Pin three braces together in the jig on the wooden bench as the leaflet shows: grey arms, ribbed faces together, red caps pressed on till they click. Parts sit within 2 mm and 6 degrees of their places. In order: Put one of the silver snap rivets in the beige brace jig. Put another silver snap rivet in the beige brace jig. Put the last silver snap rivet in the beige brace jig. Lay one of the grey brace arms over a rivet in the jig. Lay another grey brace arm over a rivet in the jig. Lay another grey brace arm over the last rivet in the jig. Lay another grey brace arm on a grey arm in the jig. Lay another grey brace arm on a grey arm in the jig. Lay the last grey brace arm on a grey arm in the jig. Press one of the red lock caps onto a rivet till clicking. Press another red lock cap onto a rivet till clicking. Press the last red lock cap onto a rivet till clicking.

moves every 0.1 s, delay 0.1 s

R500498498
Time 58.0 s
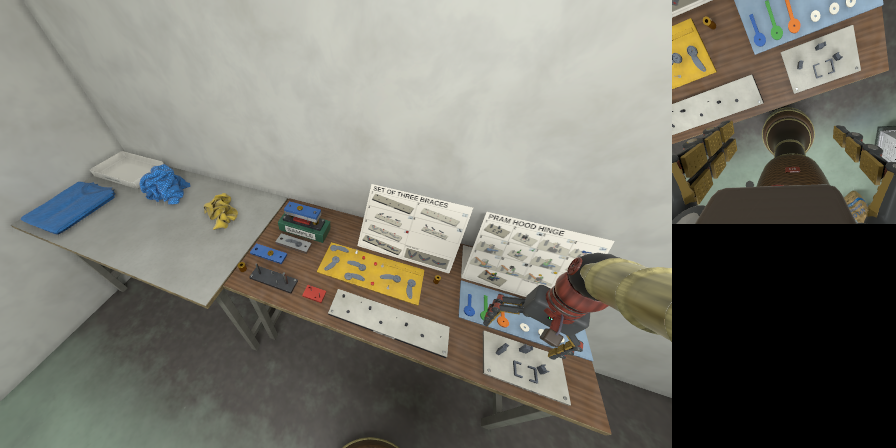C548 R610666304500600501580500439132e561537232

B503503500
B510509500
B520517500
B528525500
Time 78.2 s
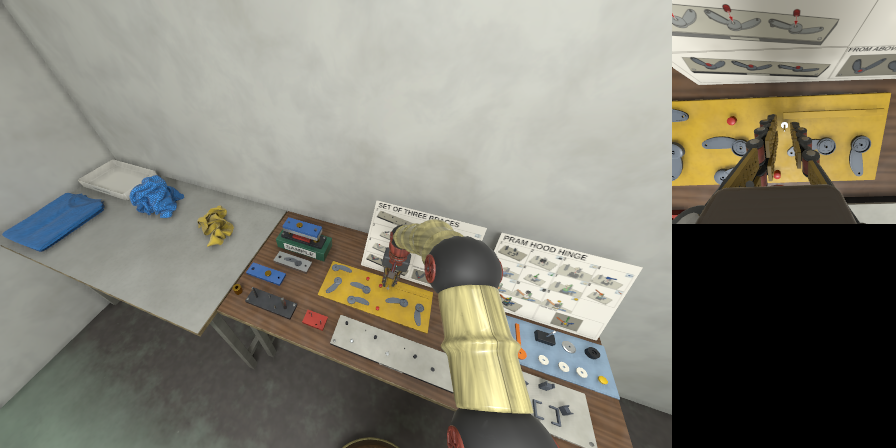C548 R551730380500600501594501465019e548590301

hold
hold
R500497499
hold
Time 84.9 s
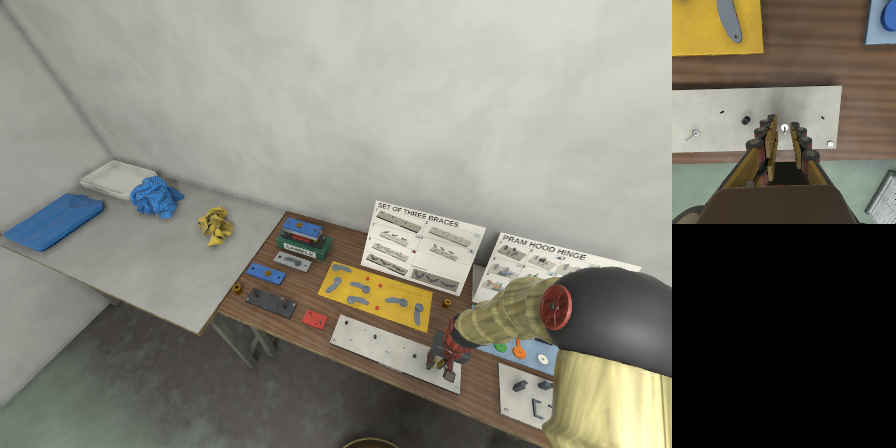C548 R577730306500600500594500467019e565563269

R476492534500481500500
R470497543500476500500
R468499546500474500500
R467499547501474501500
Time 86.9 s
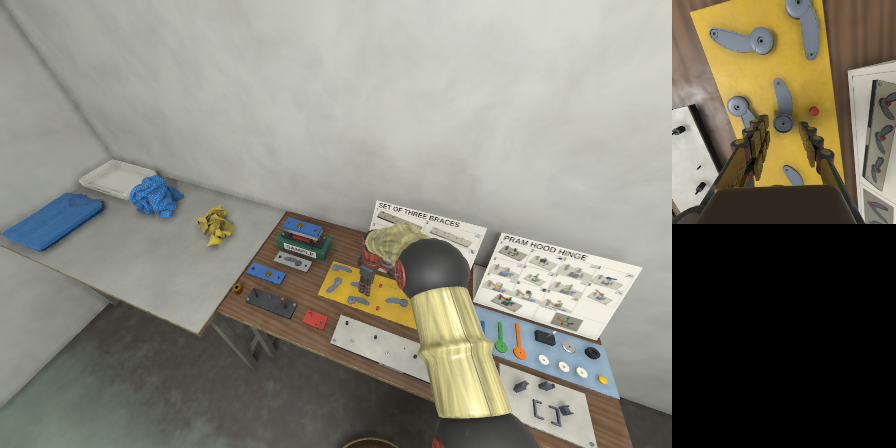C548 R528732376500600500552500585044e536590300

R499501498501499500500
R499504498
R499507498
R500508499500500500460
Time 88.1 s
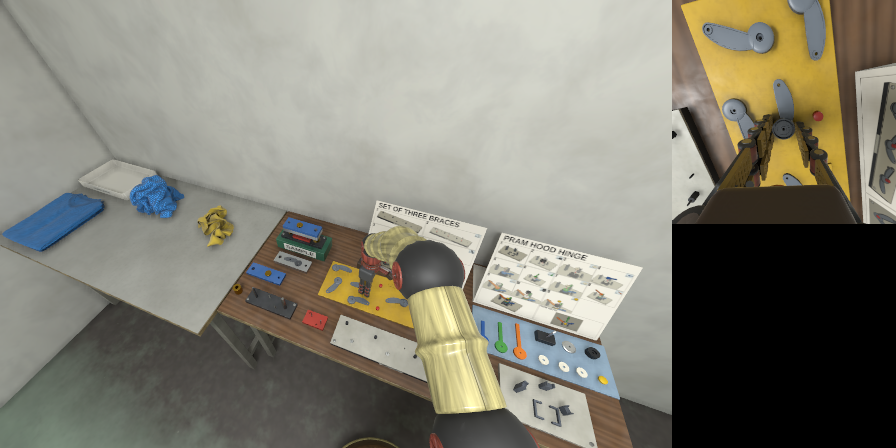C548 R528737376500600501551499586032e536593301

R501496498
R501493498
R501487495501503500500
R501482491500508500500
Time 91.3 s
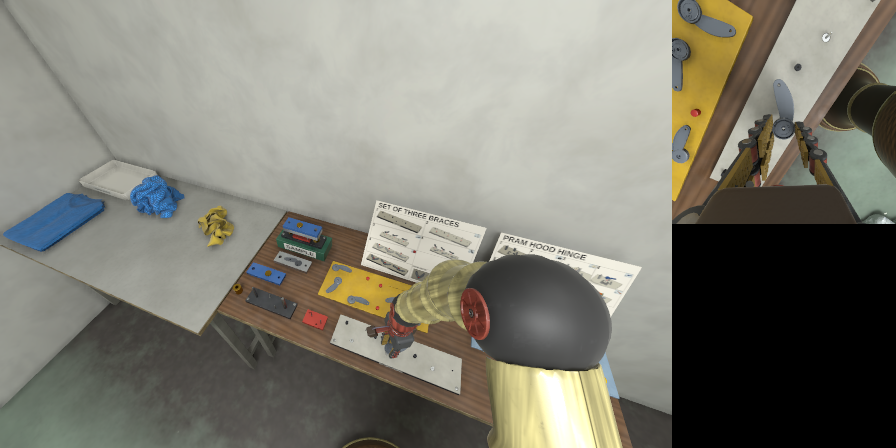C548 R541724316500600500519500402031e543560270

R500508499
R500507499
R501506498
R501504498
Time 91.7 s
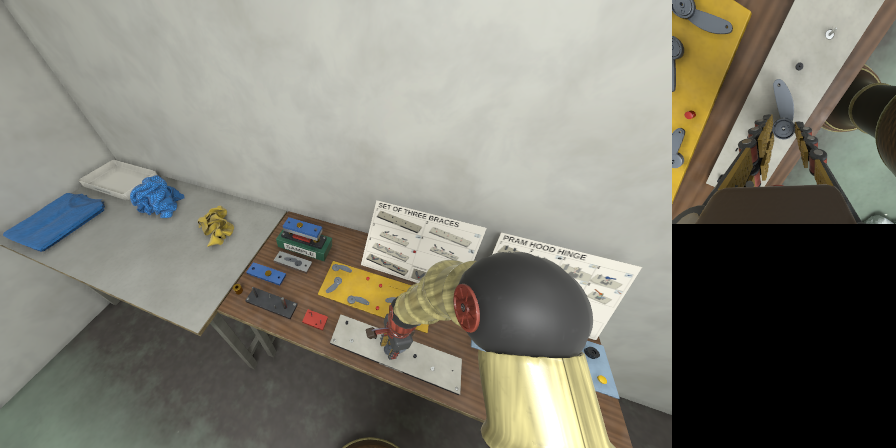C548 R541727316500600500519500402031e543562273

R500504498
R500505499
R500507499
R500509499
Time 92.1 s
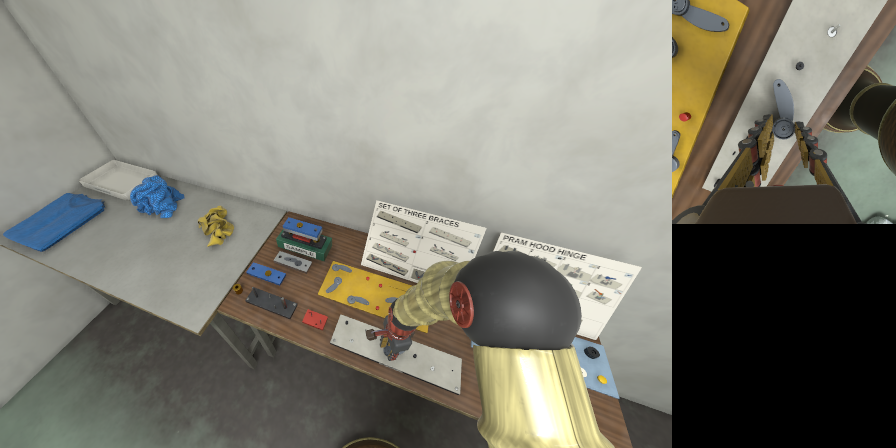C548 R541730316500600500519500402031e543564275

R500509499
R500506499
R500503499
hold
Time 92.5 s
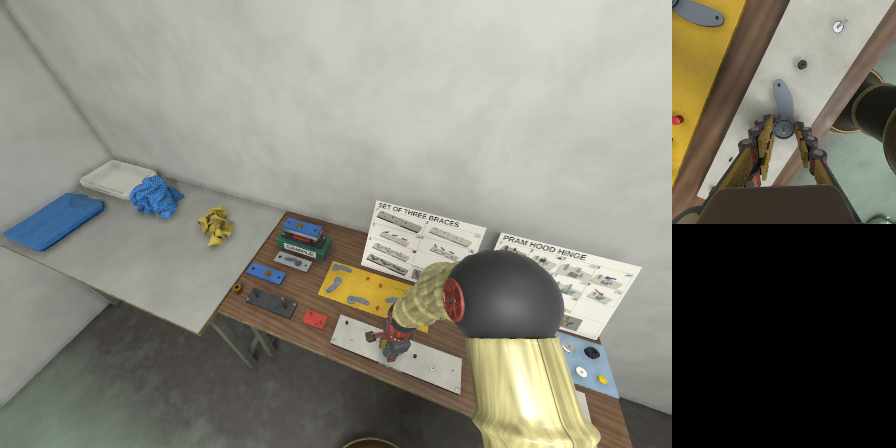C548 R541734316500600500519500402031e543567277

hold
R500499498500500500512
hold
hold
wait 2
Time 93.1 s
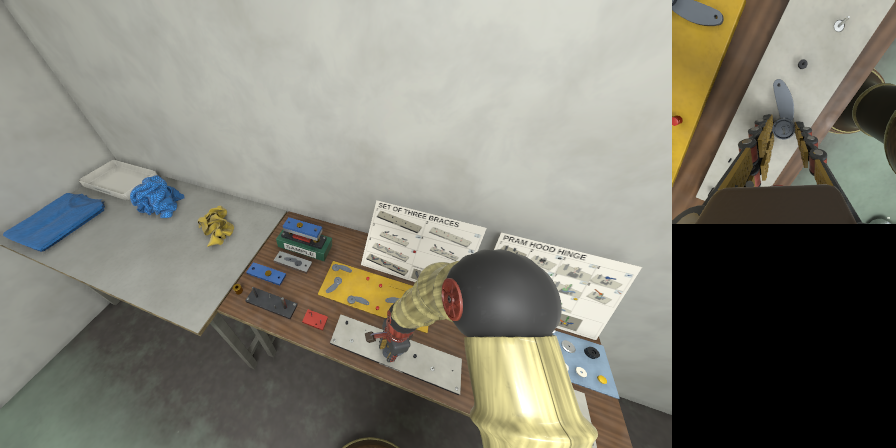C548 R541735316500600500519500402032e543568278

hold
hold
R501494499
R501489500
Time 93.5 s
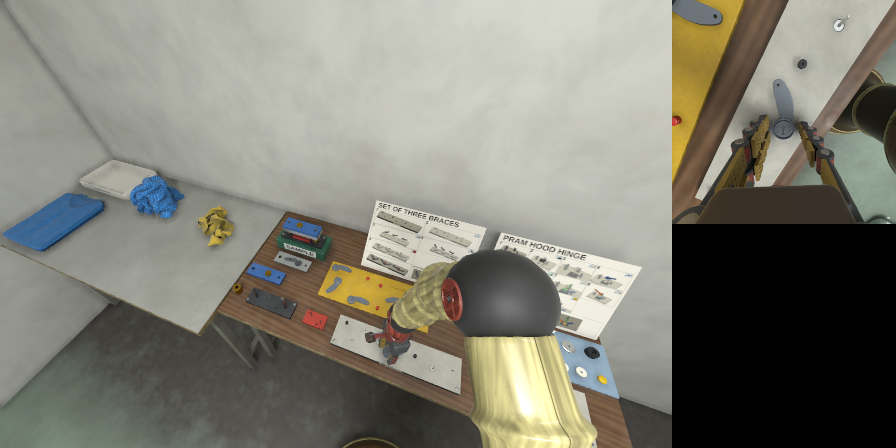C548 R541735316500600500519500402044e543568278

R503483502500498500500
R507481507500495500500
R518483519501488500500
R528488530500481500500
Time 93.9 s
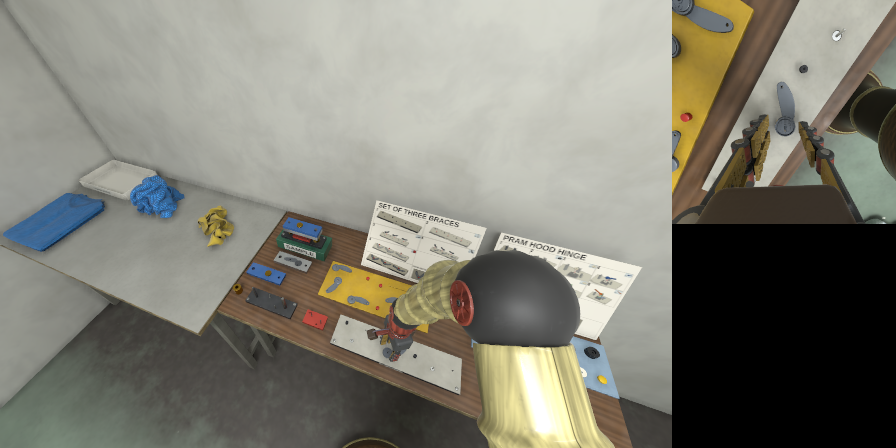C548 R543729317500600500523500403044e544564275

R535493538500477500500
R538496543500474500500
R539498543501473499500
R539499543501473499500
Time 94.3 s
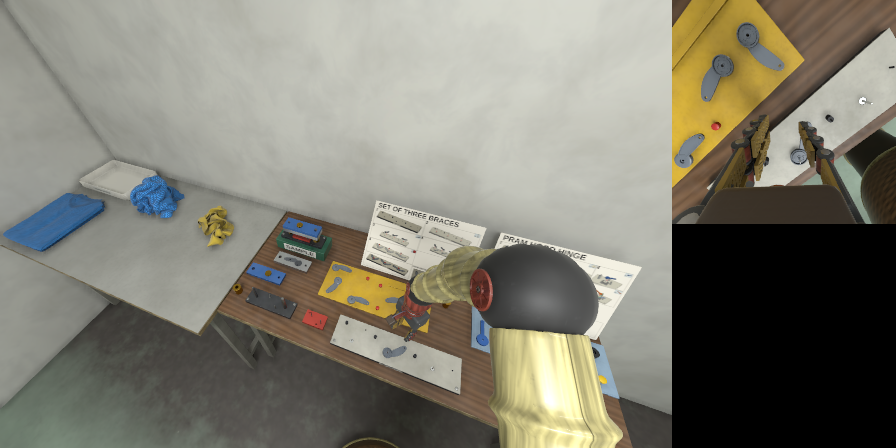C548 R556726333499600500553500415044e552567279

R539500542501473499500
R537503540501475499500
R529507531501480500500
R519510521501486500500
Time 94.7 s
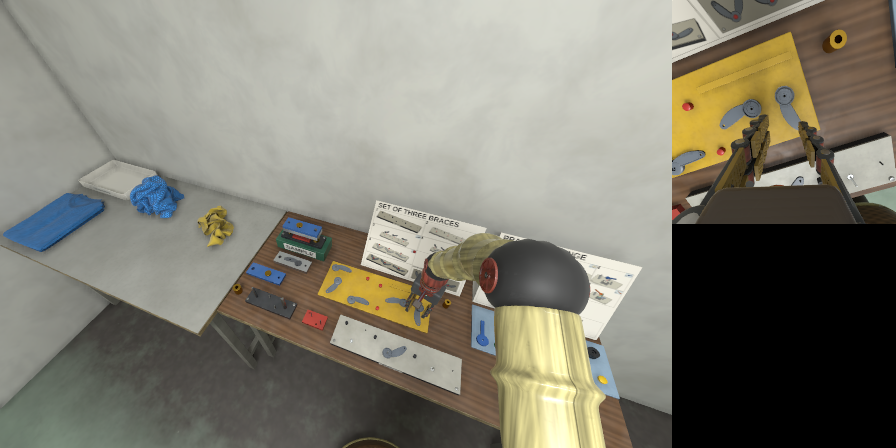C548 R573727351500600500581500442044e561575287

R510509510501493499500
R503507502
hold
R499499498501500500500
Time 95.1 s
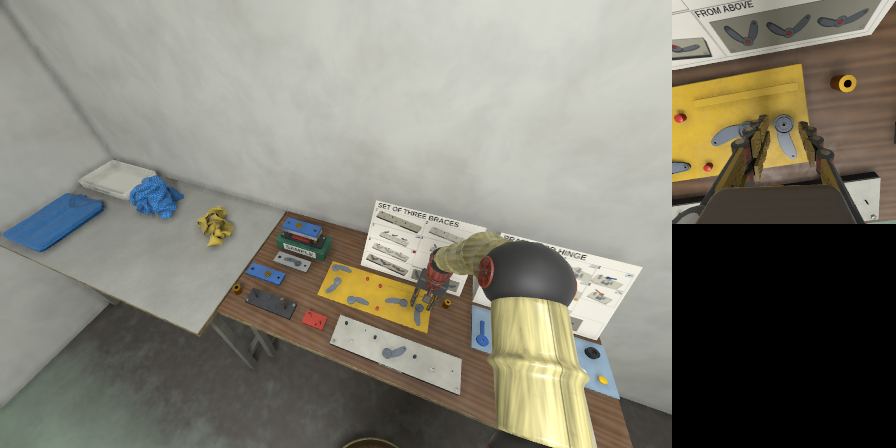C548 R578732357500600500588500453044e563581291

R500498499
hold
hold
R500501498
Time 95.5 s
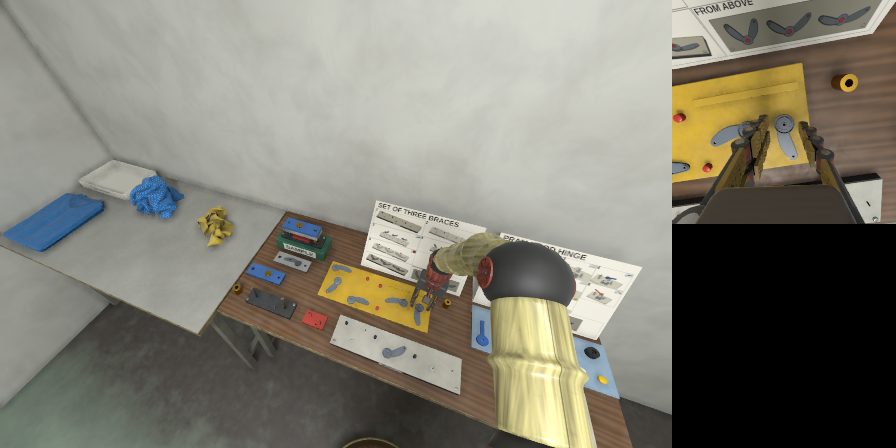C548 R578732357500600501588500453044e564581292

R500505498
R500508498
R500509498500501500460
R500507498500501500460
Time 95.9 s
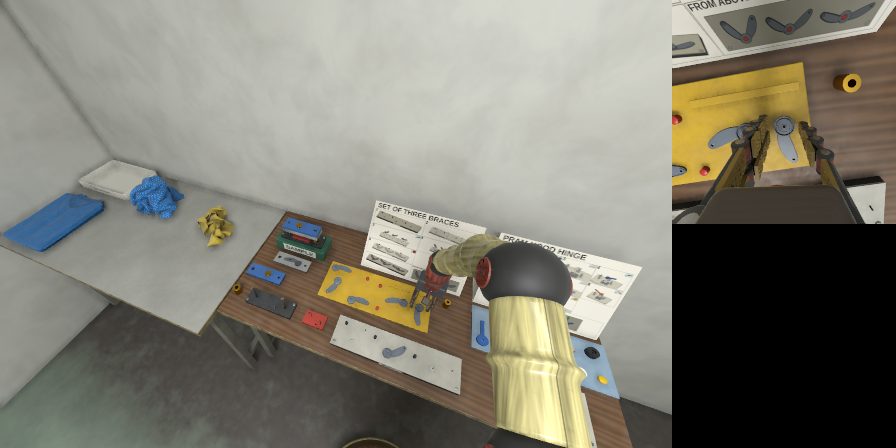C548 R578734357500600501588500453044e564583292

R500503498501500500460
hold
hold
R500498499500500500463
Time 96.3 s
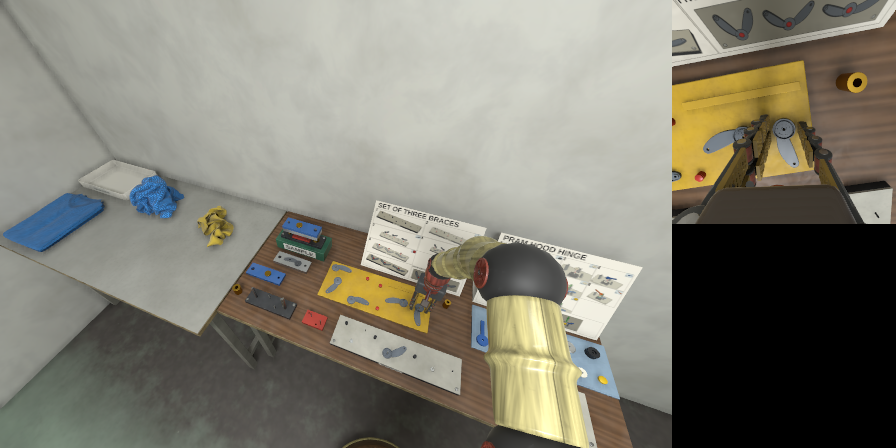C548 R578737357500600501588501453037e564584293

hold
hold
hold
hold
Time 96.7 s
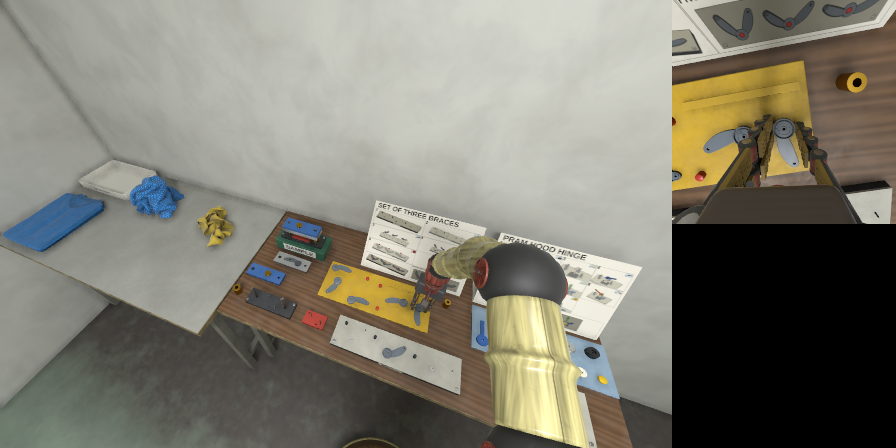C548 R578737357500600501588501453032e564584293

hold
hold
R500495499
R500492498500499500500
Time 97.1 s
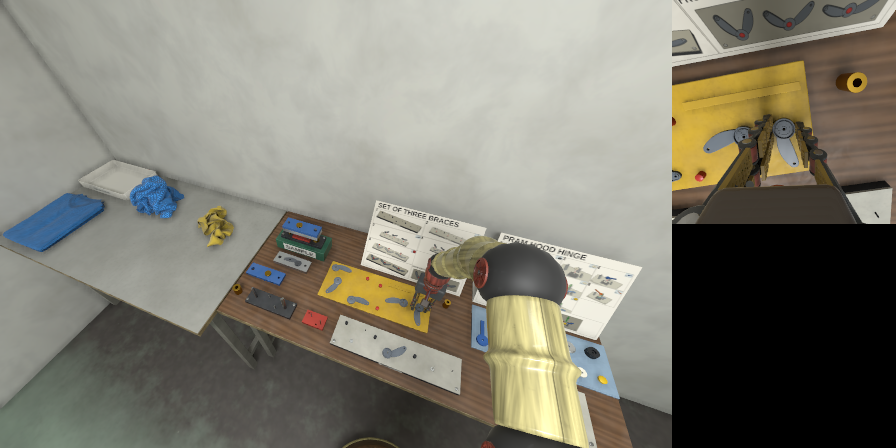C548 R578737357500600501588501453032e564584293

R500485493500495500500
R500480487500490500500
R500476478500481500500
R500476469500472500500
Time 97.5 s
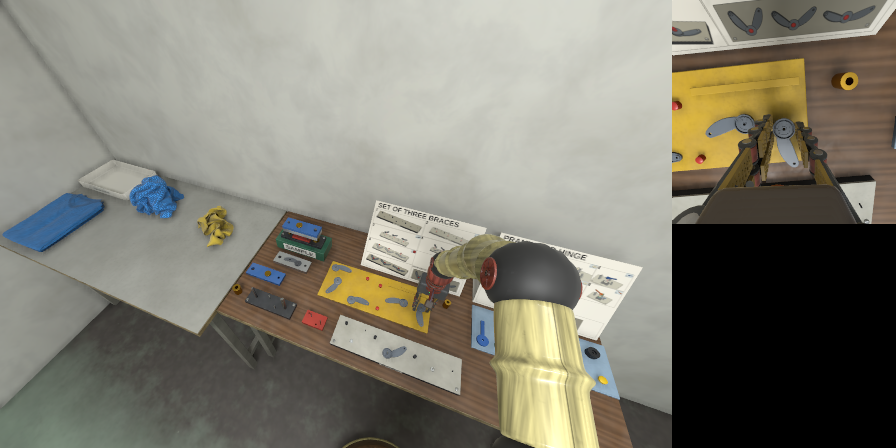C548 R578731354500600501593500463031e564580290

R500480461500465500500
R499485456499461500500
R499492454499459499500
R499496454499458499500
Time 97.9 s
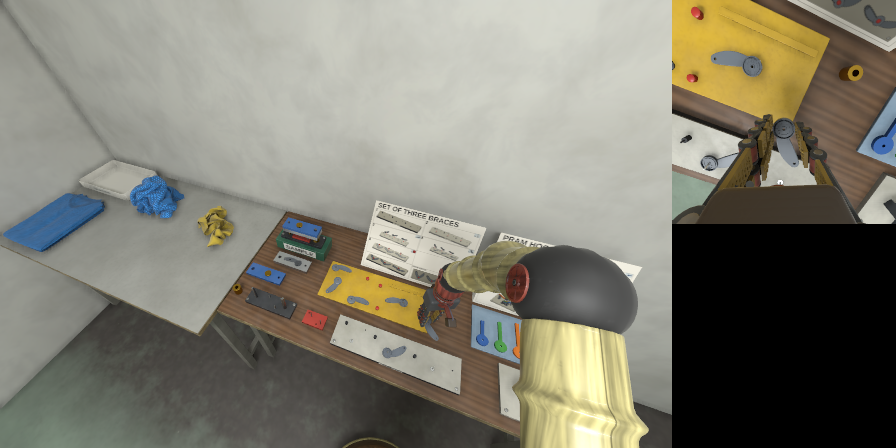C548 R578723338500600502599500515031e563569280

R499498454499458500500
R499498454499458500500
R499498455500459500500
R499499457500461500500
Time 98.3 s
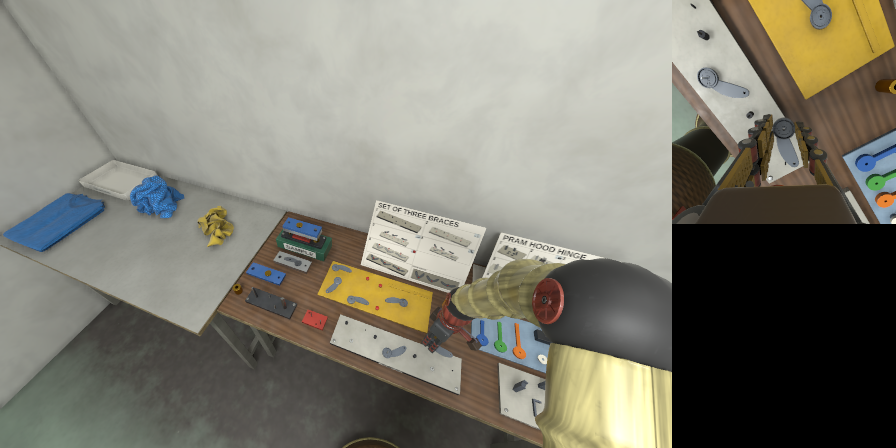C548 R577723318500600502571499570031e563562271

R500498465500468500500
R499499474499476500500
R500498484499485500500
R500499492499492500500
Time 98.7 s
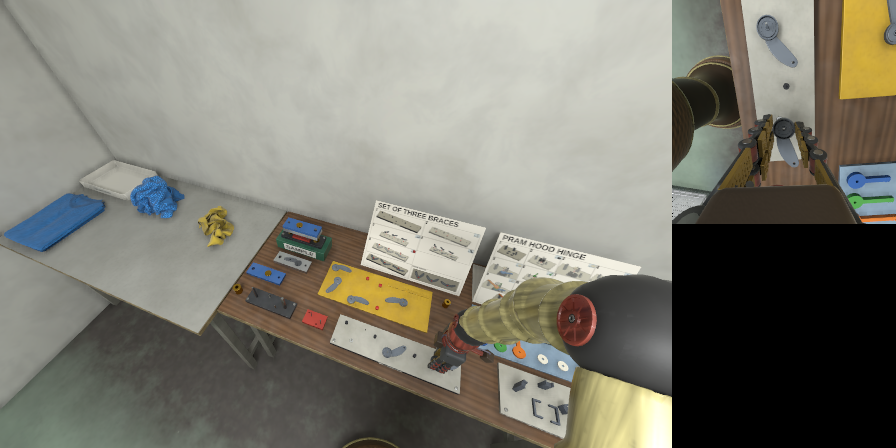C548 R577723306499600502535499594031e564559264

R500499496
hold
R500498498
hold
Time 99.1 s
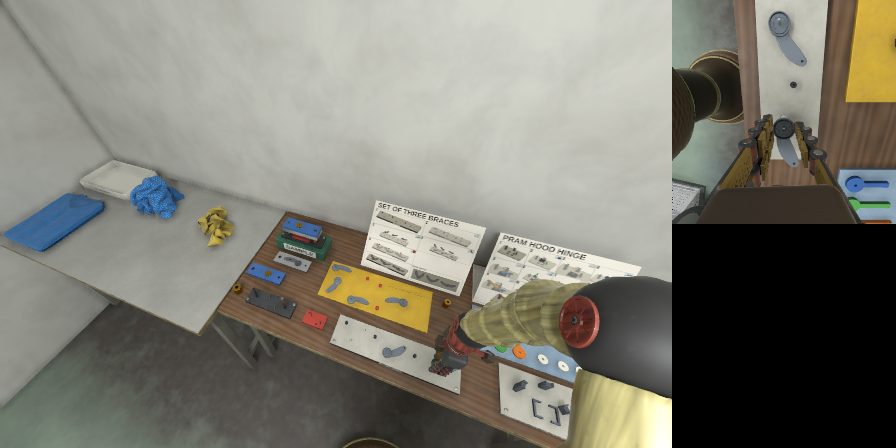C548 R577724304499600501531499595031e564559263

hold
R500501499
R500504499
R500507498
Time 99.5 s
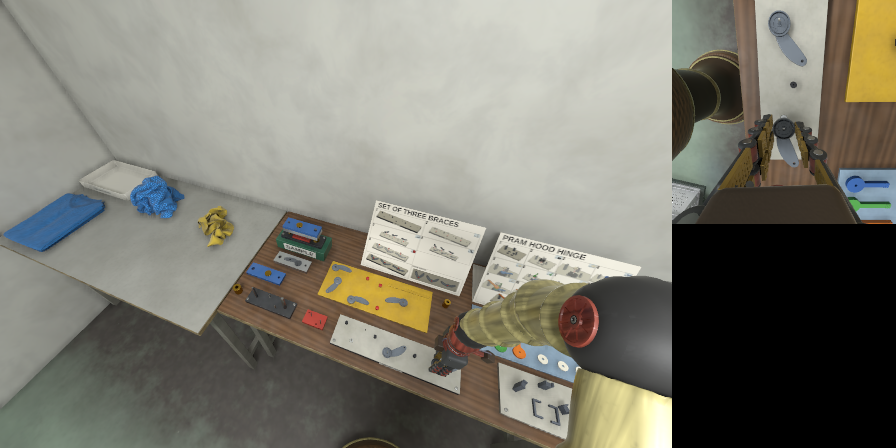C548 R577724304499600501531499595031e564559264

R500508498
R500507499501500500500
R500506499
R500504499
